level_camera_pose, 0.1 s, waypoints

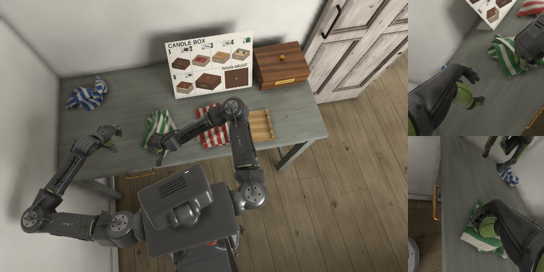R -248 1216 404, 0 100 0, -91 0 42, 0, tips 16 49 120, 23 56 124, 6 53 122, -10 43 56, -22 42 51. L -424 1121 422, 1 100 0, -22 0 -97, 42, tips 15 -18 125, 23 -75 125, 6 -75 125, -10 -40 66, -21 -39 59. Base. Camera 2052, -2 93 36, 100 2 0
R438804351500600500409500542000t500500500i500500500m500500500r500500500l500500500 L394780355501600500478500403042t500500500i500500500m500500500r500500500l500500500 B500500500

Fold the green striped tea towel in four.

R438801351501600500409501542001t502510496i499493498m500496498r500500499l501499501 L394780355501600500478500402042t500500499i501500500m500501500l501501500
